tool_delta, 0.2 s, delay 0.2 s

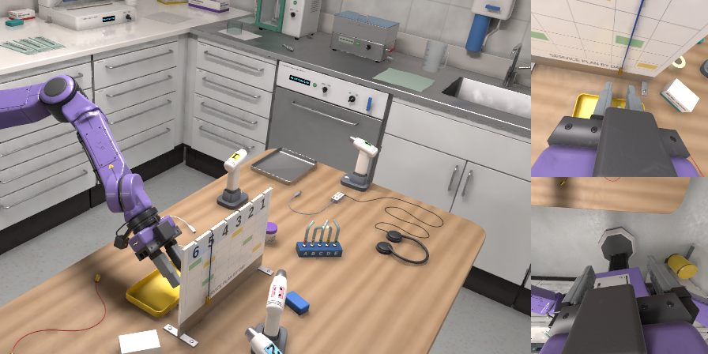R -542 444 817, 0 100 0, -32 0 -95, 94. L -88 740 881, 64 65 -41, -54 0 -84, 27. Camera 813, 6 48 87, 99 -12 0

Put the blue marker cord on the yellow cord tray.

R500500500 L500499514501501500500
